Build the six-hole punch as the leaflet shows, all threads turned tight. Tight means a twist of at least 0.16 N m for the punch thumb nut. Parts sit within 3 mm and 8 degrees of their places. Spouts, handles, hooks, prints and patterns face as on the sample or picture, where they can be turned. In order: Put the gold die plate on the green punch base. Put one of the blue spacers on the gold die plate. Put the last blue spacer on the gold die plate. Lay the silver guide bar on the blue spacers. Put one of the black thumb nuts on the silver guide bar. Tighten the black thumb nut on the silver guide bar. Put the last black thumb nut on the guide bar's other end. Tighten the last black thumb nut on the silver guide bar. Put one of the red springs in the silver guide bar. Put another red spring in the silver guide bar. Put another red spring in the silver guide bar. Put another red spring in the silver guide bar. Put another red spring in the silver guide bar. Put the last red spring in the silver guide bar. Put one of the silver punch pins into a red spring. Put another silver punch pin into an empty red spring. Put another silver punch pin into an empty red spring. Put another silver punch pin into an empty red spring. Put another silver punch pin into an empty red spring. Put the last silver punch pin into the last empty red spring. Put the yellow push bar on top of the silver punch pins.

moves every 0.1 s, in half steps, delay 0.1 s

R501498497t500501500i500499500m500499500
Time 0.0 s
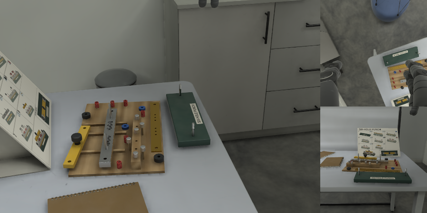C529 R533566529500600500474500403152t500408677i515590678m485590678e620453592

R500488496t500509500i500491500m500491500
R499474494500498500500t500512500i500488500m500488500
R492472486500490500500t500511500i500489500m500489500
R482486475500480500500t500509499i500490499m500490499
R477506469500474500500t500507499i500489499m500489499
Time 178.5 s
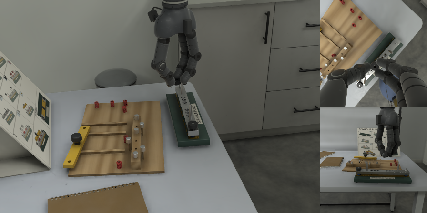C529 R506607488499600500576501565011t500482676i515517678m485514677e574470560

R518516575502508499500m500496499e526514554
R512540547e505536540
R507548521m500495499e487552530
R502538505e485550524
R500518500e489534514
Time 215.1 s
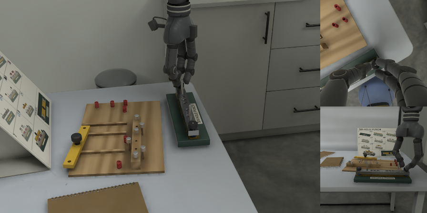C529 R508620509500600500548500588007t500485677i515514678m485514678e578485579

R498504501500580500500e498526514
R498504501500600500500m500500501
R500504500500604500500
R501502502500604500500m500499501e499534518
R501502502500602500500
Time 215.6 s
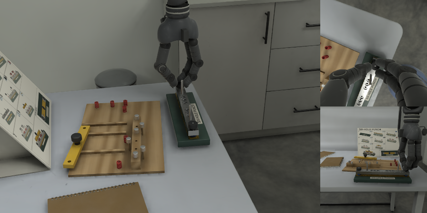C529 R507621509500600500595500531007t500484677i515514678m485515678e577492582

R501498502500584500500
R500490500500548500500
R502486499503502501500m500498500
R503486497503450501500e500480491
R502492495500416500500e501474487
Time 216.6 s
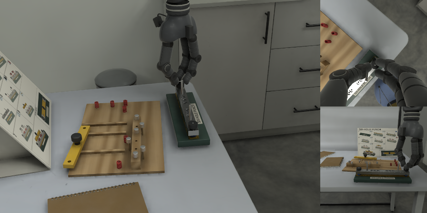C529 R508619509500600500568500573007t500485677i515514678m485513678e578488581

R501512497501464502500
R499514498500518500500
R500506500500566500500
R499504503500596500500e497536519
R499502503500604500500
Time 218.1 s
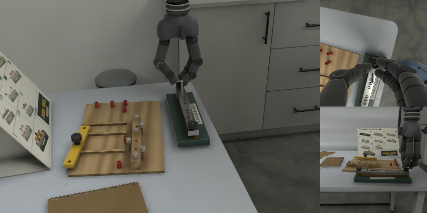C529 R507619509500600500593500536007t500485677i515514678m485514678e578491582

R505498496500396500500
R505500496500410500500
R503510497500448500500
R500516500501494502500
R498508501499548503500e497520508
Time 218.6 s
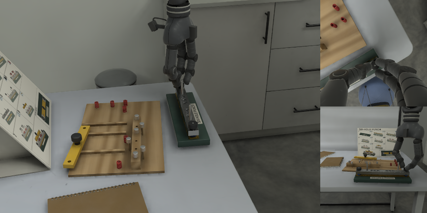C529 R508620509500600500548500587007t500485677i515514678m485514678e578486579

R500502500498586501500e498528514
R500504500500602500500i500501501
R498502501500606500500
R499502503500606500500m500498500e498536516
R501502502500602500500i500501501
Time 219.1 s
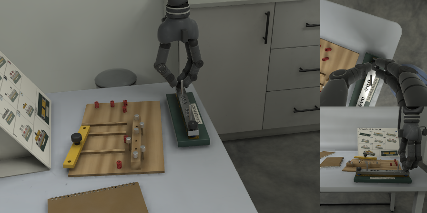C529 R507621510499600500596501527008t500484677i515513678m485516678e577492582

R502496499500578500500
R502486499500540500500m500496500
R501484497500492500500i500501501
R500486496500442500500e500480491
R502494495500412500500i500500499e498476486
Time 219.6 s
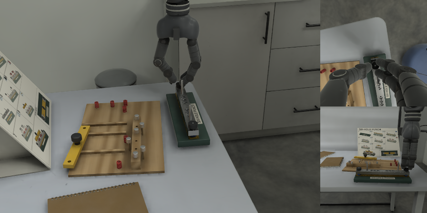C529 R507619510499600500600501495007t500485677i515515679m485513679e578496585

R502496495501402502500i500499499m500500499
R502498495501398502500e500476485
R503498497500398500500m500502500
R505496496500400500500
R505506496500432500500
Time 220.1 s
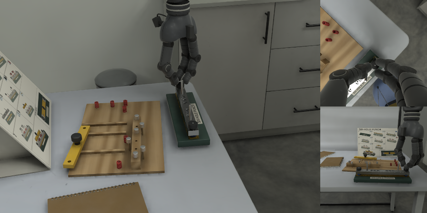C529 R508619509499600500565500576007t500485677i515514678m485513678e578488581

R501514497e493504494
R499514498500528500500e492518501
R498504501500574500500e497526512
R499504503500600500500
R501504502500606500500m500499500
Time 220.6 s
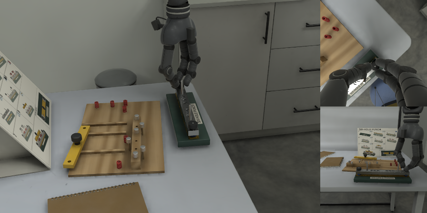C529 R508621509499600500574500567007t500485677i515514678m485515678e578488580

R500502500500604500500e497538519
R501502502500604500500i500501501
R501502502500594500500
R500502500500556500500m500498500e499518507
hold
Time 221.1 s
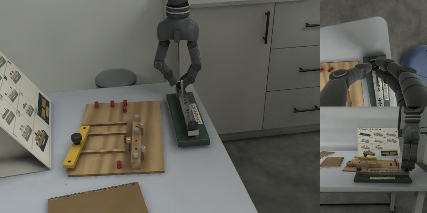C529 R508621510500600500599500487007t500485677i515513678m485515678e578497585

hold
R501500497m500497500
R501492497m500497499
R501484497501496502500
R501486497501462502500i500501500m500497499
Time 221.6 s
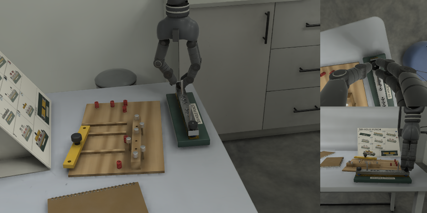C529 R507620510500600500599500484007t500485677i515514678m485514678e578496585

R502492495500424500500
R502496495502406499500i500500499e497476484
R502496495500400500500i500499500m500501500
R502496495500398500500e500474485
R505498496500396500500
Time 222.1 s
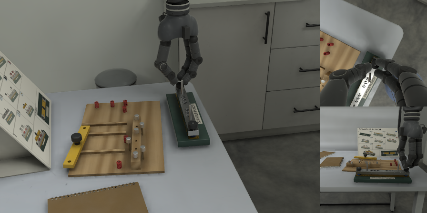C529 R508619509500600500584500554006t500485677i515514678m485513678e578491582

R505500496501412502500
R503510497500452500500
R500516500500502500500e494512501
R498510501500554500500e495522509
R498502501500588500500e499530518
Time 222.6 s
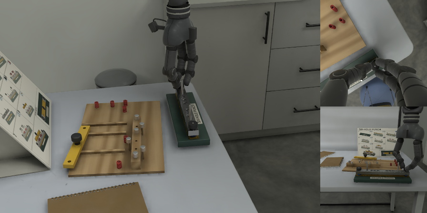C529 R508621509500600500555500583007t500485677i515514678m485514678e578487579

R498504501500602500500
R499502503500604500500
R499504503500604500500e498534516
R501504502501602502500
R501496502503576501500i500501499m500499501
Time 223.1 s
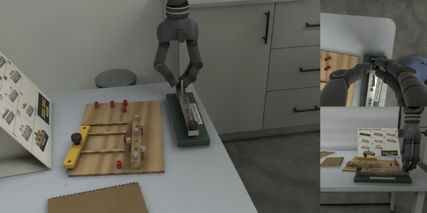C529 R507621510500600499600500508007t500485677i515514678m485515678e578494584

R500488500500536500500
R501484497500486500500
R502488495500438500500e500480491
R501494493500410500500i500500501e497474484
R501496493501400502500
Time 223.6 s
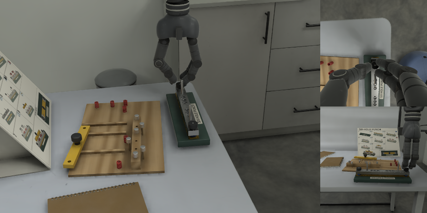C529 R508619510500600500599500513007t500485677i515515677m485514679e578494584

R502498495501398502500m500500499
R505498496500398500500i500499500e500476485
R505498496500402500500
R502506499501436502500
R502516499501478502500
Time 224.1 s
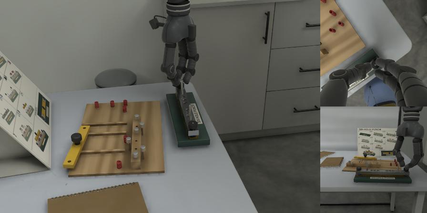C529 R508619509500600500552500586007t500485677i515514678m485514678e578487580

R500512500500534500500
R499504498500578500500e494530511
R498504501500600500500m500500501
R498502501500604500500e499532518
R501502502500604500500
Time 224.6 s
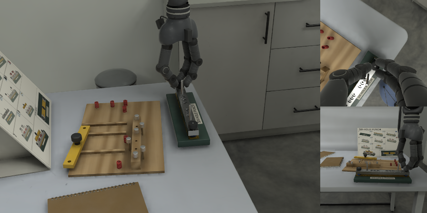C529 R508621509499600500587501550007t500485677i515514678m485515678e577491582

R501502502500602500500
R501500502500590500500i500501500
R500490500500554500500m500498500
R501484497500508500500e502492499
R500486496500456500500e500480491
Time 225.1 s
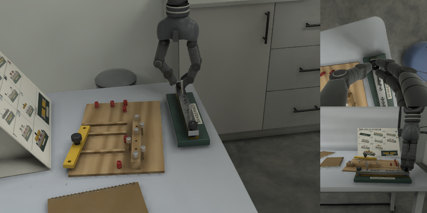C529 R507620510499600500599501484007t500485677i515514678m485515679e578498585

R502492495500418500500e499478487
R502496495501402502500m500501500e499482487
R502496495501400502500m500501500
R505498496500398500500e500476485
R505498496500396500500
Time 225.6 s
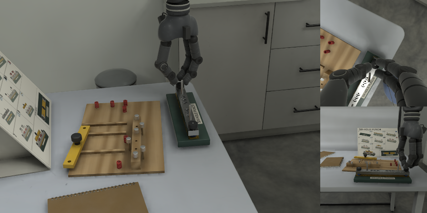C529 R508619509499600500582501557007t500485677i515514678m485514678e578491582

R503502497500420500500
R503512497500460500500
R499516498500512500500
R500508500500562500500e496524511
R500504500500594500500e498530514
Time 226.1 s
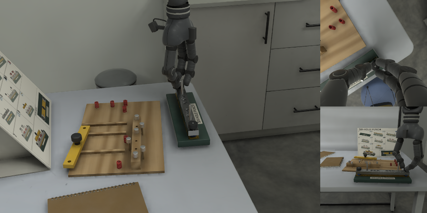C529 R508621509500600500557500582007t500485677i515514678m485515678e577488580

R500502500500604500500i500500501m500499500
R499502503500604500500
R501502502500602500500e498532516
R501502502500600500500i500501501m500498500
R500494500500570500500
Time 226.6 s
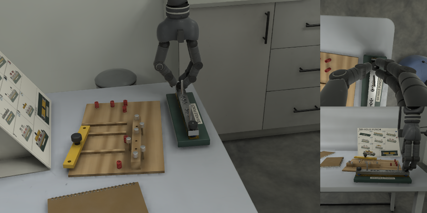C529 R508621510500600500600500505007t500484677i515513678m485515678e578495584

R501486497500528500500i500502501
R500484496501474502500m500497499
R502490495501430502500m500499499e500480489
R502496495500406500500e498476486
R502498495500400500500i500500499m500501500
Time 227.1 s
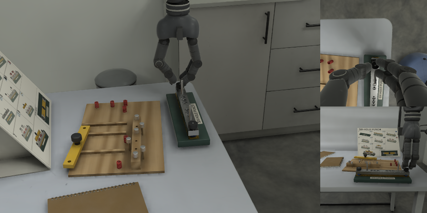C529 R507619510499600500599501517007t500485677i515514679m485513678e578494584

R502496495500398500500
R505498496501398502500e502472484
R505498496501406502500
R503496497500444500500
hold
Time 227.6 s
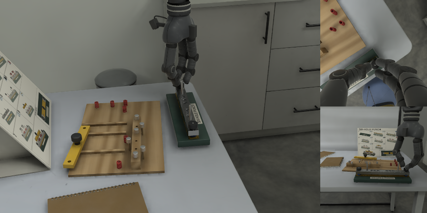C529 R508619509499600500550500587007t500485677i515514678m485514678e578487580

R500498500500498500500
hold
R501498497
R501508497
R501516497500510500500
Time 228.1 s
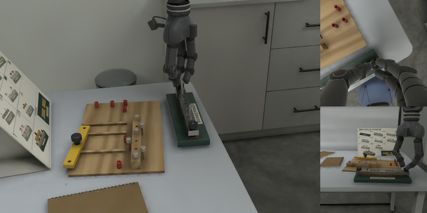C529 R508619509499600500548500588007t500485677i515514678m485514678e578486580

R499512498500546500500
R500504500500582500500
R500504500500600500500e497534517
R499504503500604500500i500500501
R499502503500602500500m500499501
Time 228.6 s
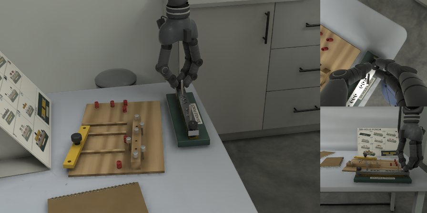C529 R508621509500600500589501546007t500485677i515514677m485515678e577492582

R501502502500600500500e497536512
R501498502502582499500
R502488499500544500500m500498500
R502484499501496502500
R501488497501446502500e500482491
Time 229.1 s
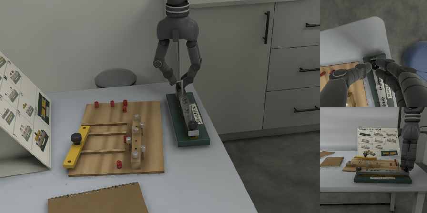C529 R507620510500600500599500485007t500485677i515514678m485514679e578498585

R502494495500414500500e497476484
R503496497502402499500
R503498497500398500500m500500499
R504498494500396500500e501476487
R505498496500398500500
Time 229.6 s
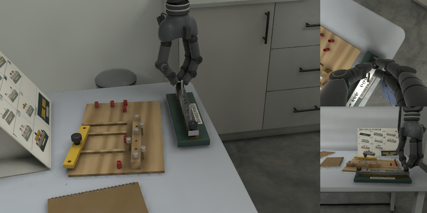C529 R508619509500600500579500561007t500485677i515514678m485513678e578491582

R503502497501428502500
R503514497500470500500
R502514499500524500500e493518503
R498506501500570500500e496526511
R498504501500596500500
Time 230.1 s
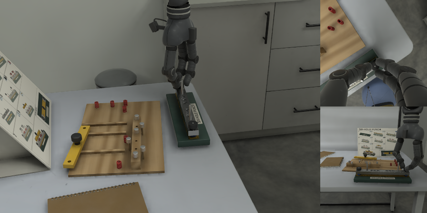C529 R508621509500600500560500580007t500485677i515514678m485514677e577489580

R499502503500604500500m500501501
R499502503500606500500e498532516
R499502503500604500500i500500499
R501500502500594500500
R501494502500560500500
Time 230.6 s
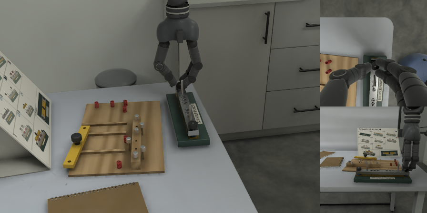C529 R508621510500600500600500501007t500485677i515514678m485515678e577496584

R500484500503518501500
R501484497503466501500m500499500e500482491
R502490495500424500500i500500501e499478487
R502496495500406500500e500478489
R502498495500400500500
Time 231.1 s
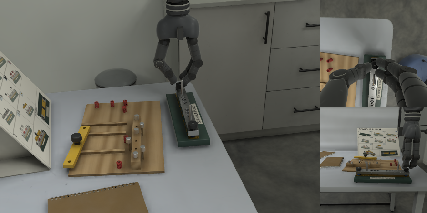C529 R508619510500600500598500520007t500485677i515514678m485514678e578495584

R502498495501398502500e501476487
R505498496500396500500
R505500496500412500500
R503510497500452500500
R501516497500500500500
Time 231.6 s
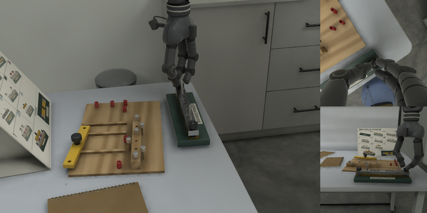C529 R508620509499600500549500587007t500485677i515514678m485514678e578488580

R500510500500554500500e495524509
R498502501500590500500e498528514
R498502501500602500500
R499502503500604500500
R501502502500604500500i500501500m500498499e499536518
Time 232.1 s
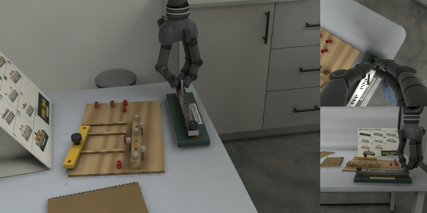C529 R508621509500600500590500544008t500484677i515513678m485515679e577493582

R501502502500602500500
R500496500500576500500m500497499
R500484500501536502500
R501484497501486502500e503486497
R500488496500438500500e501474488
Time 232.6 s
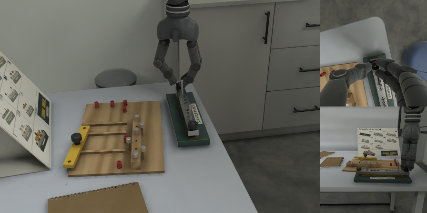C529 R507620510499600500599501485007t500484677i515514678m485514678e578498586

R502494495502410499500
R502496495500400500500m500501500
R502498495500398500500
R503498497500398500500e501474487
R505498496501402502500
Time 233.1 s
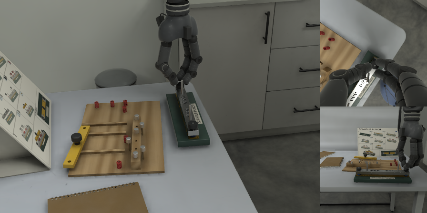C529 R508619509500600500577500564007t500484677i515514678m485514678e578492582

R505504496501436502500
R503516497500480500500
R500514500500532500500
R498504501500576500500
R499504503500600500500e499532518
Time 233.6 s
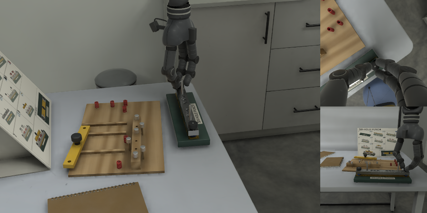C529 R508621509499600500562500578007t500484677i515514678m485514678e577489581

R499504503500606500500
R501502502500604500500m500499501
R501502502500602500500i500501501e498534516
R501502502500590500500
R500502500500552500500m500498500
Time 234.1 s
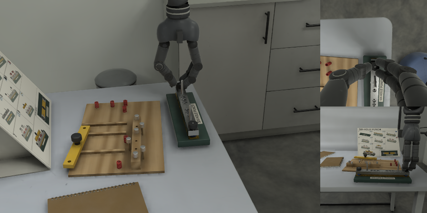C529 R508621510499600500600501498008t500484677i515513677m485515678e577497585

R500502500500520500500i500501501
hold
Rm500497500
R501500497
R501490497i500502501m500497499
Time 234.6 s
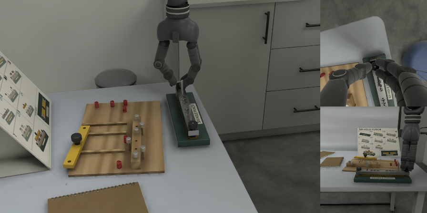C529 R508621510500600500599500483007t500484677i515513678m485515679e577499586

R501484497501490502500
R500486496501454502500e501482493
R500492496500418500500i500500499m500500499e501474488
R502494495500402500500
R502496495500400500500m500501500
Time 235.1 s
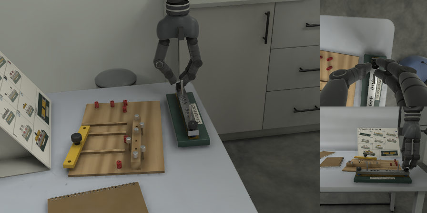C529 R507619510500600500597500524007t500484677i515515678m485513677e578495584

R502496495501398502500e501474487
R504498494501396502500
R505502496500418500500
R504512498500460500500
R500516500500512500500
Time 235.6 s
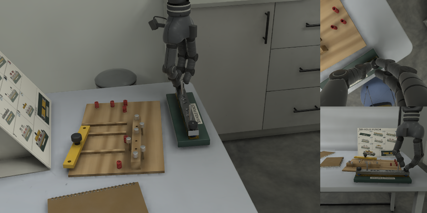C529 R508620509499600500548500588007t500484677i515514678m485513678e578488581

R498508501500562500500e495526509
R498502501500592500500i500500501m500501501e497530512
R498502501500604500500
R499502503500606500500i500499501
R499502503500602500500e498532514
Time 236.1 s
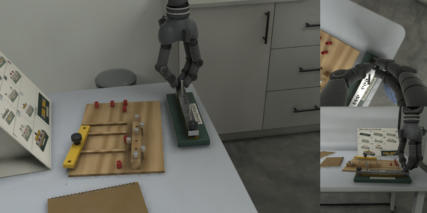C529 R508621509499600500592501540007t500485677i515514678m485514678e577494583

R501502502500598500500
R501494502500568500500
R500484500
R501484497503476501500m500499500
R502490495503430501500i500500499e499478487
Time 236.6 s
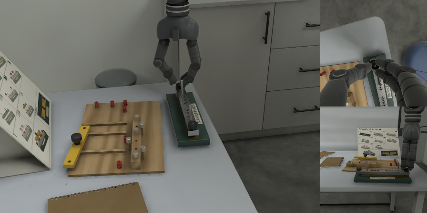C529 R507620510499600499599500486007t500484677i515514679m485515678e578498586

R502496495500406500500e497476484
R502498495500400500500
R502498495500400500500
R504496494500398500500e501474487
R505498496500406500500
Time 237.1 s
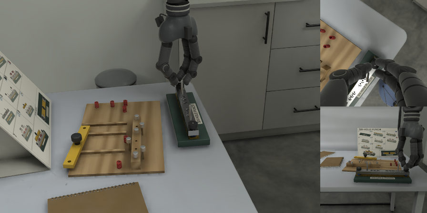C529 R508619509500600500575500566007t500485677i515513678m485514678e578492582

R503508497501442502500
R501516497500490500500
R500512500500544500500
R498504501500584500500i500501501e498530514
R498502501500602500500
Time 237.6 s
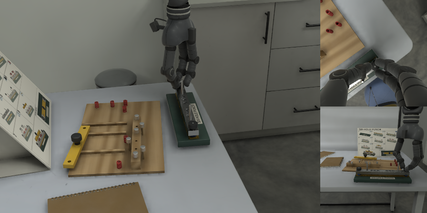C529 R508621509499600500565500576006t500484677i515512677m485514678e577490581

R499502503500606500500i500502502
R501502502500604500500e499534518
R501502502500602500500i500502502
R500502500500582500500m500498500
R500500500500546500500m500498499
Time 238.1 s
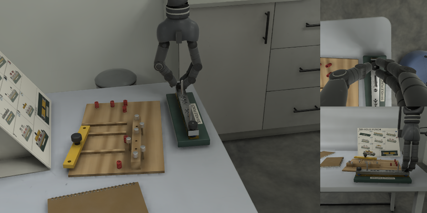C529 R508621510500600500600500495008t500484677i515514679m485515678e577498585

Ri500501500
Rm500497499
hold
R499496498i500501500
R499486498
R501482497501482502500m500496499e503488497
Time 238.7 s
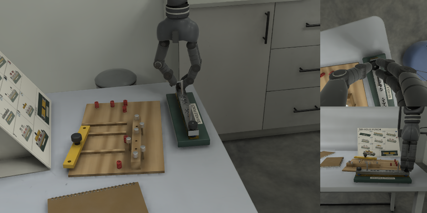C529 R508621510500600500599500483008t500484677i515515679m485515678e577499586

R503488497501444502500i500499500m500498500e503478492
R502494495500416500500m500499500e502474490
R502496495500402500500i500499499m500501500
R502498495500398500500
R503498497501396502500e501476487
